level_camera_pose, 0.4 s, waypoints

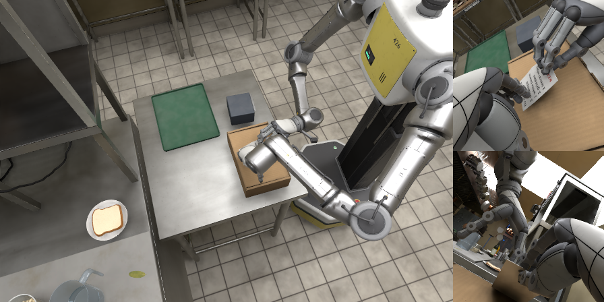R 97 1040 580, -77 52 -38, -49 -85 -17, 0, tips 18 44 133, 24 57 135, 6 56 134, -12 53 130. L 61 1044 487, 14 98 -12, 43 -17 -89, 98, tips 9 6 134, 25 -108 136, 6 -108 135, -11 -109 132. Base. Camera 1190, -4 88 47, 100 5 0
R524760395423552462451415483000t500500500i500500500m500500500r500500500 L515761372514598488543483411098t500500500i500500500m500500500r500500500 B500500500

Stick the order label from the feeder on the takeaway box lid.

R527766396421548461454413484000t494512495i499494498m500495497 L516766378514598488543483411098
